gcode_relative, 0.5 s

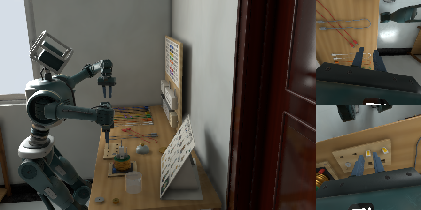R 336 -18 70, 0 0 -100, 0 100 0, 25. L 340 231 281, 0 0 -100, -97 26 0, 27. Base. Camera 440 -1783 805, 11 95 -29, 99 -12 -1

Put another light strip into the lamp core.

T1 G91 G1 X0.6 Y-0.8 Z-18.0
